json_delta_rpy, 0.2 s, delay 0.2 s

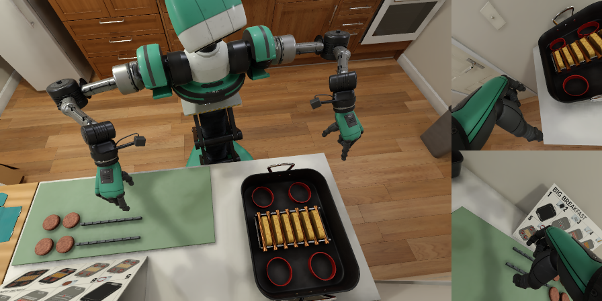R 465 -354 199, 0 0 -100, 98 -17 0, 45, tips 15 5 124, 15 87 125, 6 44 74, -10 40 66, -21 39 60. L 469 352 199, 0 0 -100, -98 -17 0, 63, tips 15 7 124, 15 -100 126, 6 -43 74, -10 -41 66, -21 -39 59. Base. Camera 763 -100 846, -50 11 -86, 25 97 -2

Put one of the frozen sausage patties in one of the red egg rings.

{"right": {"position": {"x": -6.1, "y": -40.6, "z": -16.7}, "rotation": {"roll": -1.5, "pitch": -0.2, "yaw": 3.5}}, "left": {"grip": 0.65}}
